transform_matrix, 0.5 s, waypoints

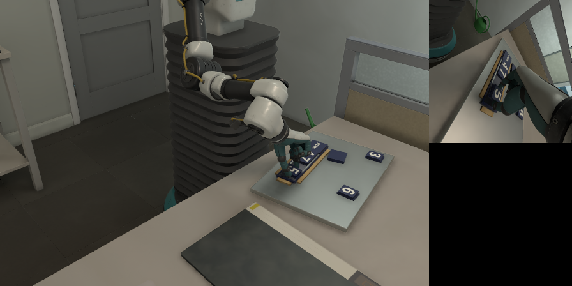R 526 -306 788, 28 7 -96, -12 99 4, 20, tips 14 20 124, 16 67 126, 6 44 68, -10 41 60, -21 41 55. Base. Camera 1008 -1117 1419, -59 62 -52, 72 69 0
matrix: -0.952 -0.119 0.283 0.526 -0.103 0.992 0.070 -0.306 -0.289 0.037 -0.957 0.788; gripper: 0.020; thumb: 0.014 0.020 0.124; index: 0.016 0.067 0.126; middle: 0.006 0.044 0.068; ring: -0.010 0.041 0.060; little: -0.021 0.041 0.055
base: 0.000 0.000 0.000

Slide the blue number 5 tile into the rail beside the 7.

matrix: -0.911 -0.123 0.393 0.524 -0.099 0.992 0.083 -0.307 -0.400 0.036 -0.916 0.783; gripper: 0.005; thumb: 0.015 0.026 0.124; index: 0.016 0.061 0.124; ring: -0.010 0.042 0.060; little: -0.021 0.040 0.054
